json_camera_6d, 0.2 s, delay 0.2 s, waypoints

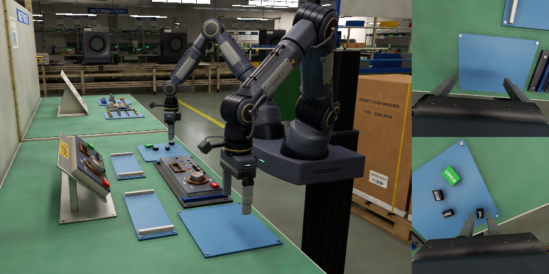R -159 -3 1775, -1 97 24, 6 -24 97, 28. L 75 154 949, -1 97 24, -33 -23 92, 110. Base. Camera 1302, 1 -97 -24
{"right": {"position": [-0.159, -0.003, 1.775], "rotation": [-0.998, -0.019, 0.053, 0.056, -0.241, 0.969], "gripper": 0.028}, "left": {"position": [0.075, 0.154, 0.949], "rotation": [-0.945, 0.071, -0.320, -0.328, -0.233, 0.916], "gripper": 0.110}, "base": [0.000, 0.000, 0.000]}

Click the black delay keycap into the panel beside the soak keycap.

{"right": {"position": [-0.160, -0.001, 1.776], "rotation": [-0.999, -0.019, 0.051, 0.054, -0.244, 0.968], "gripper": 0.028}, "left": {"position": [0.075, 0.155, 0.948], "rotation": [-0.944, 0.083, -0.318, -0.329, -0.230, 0.916], "gripper": 0.110}, "base": [0.000, 0.000, 0.000]}
